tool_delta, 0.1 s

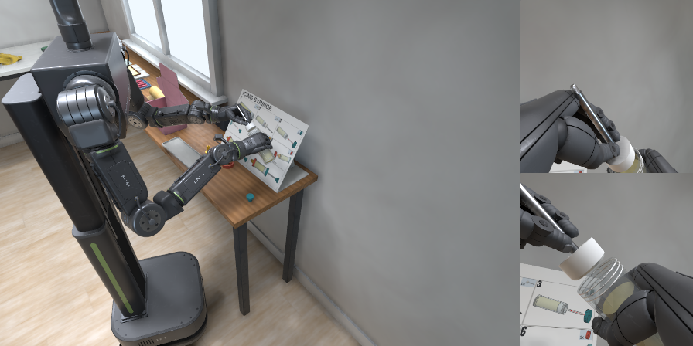R 16 623 913, 43 61 66, 77 -63 8, 0, tips 14 30 102, 18 47 104, 4 34 97, -10 41 100, -23 55 91. L -45 555 943, 66 25 -71, -74 41 -54, 0, tips 12 -33 104, 20 -44 104, 7 -45 106, -9 -36 47, -18 -35 43. Base. Camera 1725, 0 64 77, 100 0 0

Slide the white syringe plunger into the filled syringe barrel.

R500500499500500500500t501522491i500492497m500498498r500498499l500498500 L499502504500502500500t500486494i499503499m498513493r500500500l501501501 B500500500
